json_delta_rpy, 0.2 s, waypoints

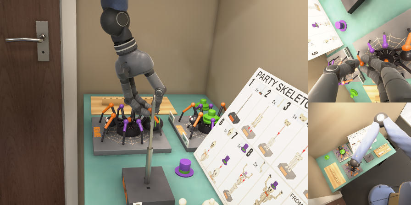R 710 -313 914, 27 -33 -91, -24 89 -39, 0, tips 0 -11 177, 15 12 178, -15 11 178. Base. Camera 20 -826 1276, 75 55 -37, 61 -79 8

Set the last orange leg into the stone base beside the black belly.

{"arm": {"position": {"x": 0.4, "y": 0.1, "z": -2.6}, "thumb": {"thumb_x": 0.0, "thumb_y": 3.0, "thumb_z": -1.2}, "index": {"index_x": 0.0, "index_y": -1.7, "index_z": -0.5}, "middle": {"middle_x": 0.0, "middle_y": -1.2, "middle_z": -0.3}}, "base": {"forward": 0.0, "left": -0.1, "turn_left": 0.0}}
